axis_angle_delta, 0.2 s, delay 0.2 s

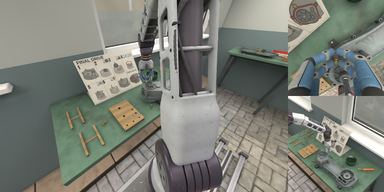R 774 -268 123, 3 -5 -100, -57 -82 3, 2, tips 18 -10 145, 18 8 145, -18 13 146, -18 -12 146. Base. Head -39 40. Camera 303 136 490, 59 -48 -64, -63 -77 0

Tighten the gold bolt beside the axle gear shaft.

position: -0.5 -0.4 0.0; rotation: -0.06 0.02 -1.00 24.7; gripper: 0.1; thumb: 0.0 0.0 0.0; index: 0.0 0.0 0.0; middle: 0.0 -0.7 -0.1; ring: 0.0 0.3 -0.1
base: 0.0 0.0 0.0
